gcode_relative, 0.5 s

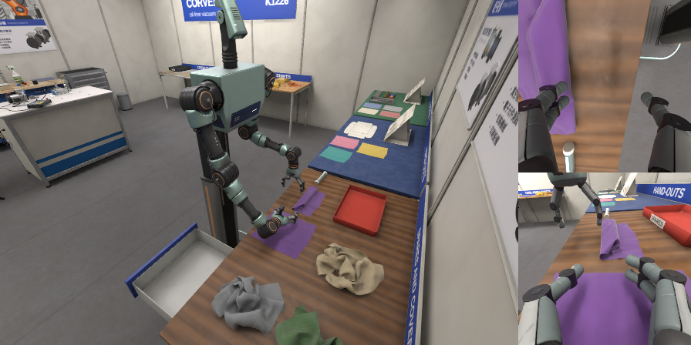R 364 15 850, 0 95 -31, 100 0 0, 60, tips 0 -39 146, 12 37 146, -12 37 146. L 290 222 856, 4 0 -100, -100 0 -4, 105, tips 0 62 146, 12 -60 147, -12 -60 146. Base. Camera 744 -845 1716, -46 70 -55, 84 54 -2

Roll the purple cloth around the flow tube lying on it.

T1 G91 G1 X0.0 Y0.0 Z0.0 A0.0 B0.0 C0.0 S60.2
T2 G91 G1 X17.6 Y-0.3 Z3.6 A-0.2 B1.1 C-0.5 S70.6
T2 M100 (thumb) 0.0 -11.1 0.2
T2 M100 (index) 0.0 19.1 0.3
T2 M100 (middle) 0.0 19.1 0.3
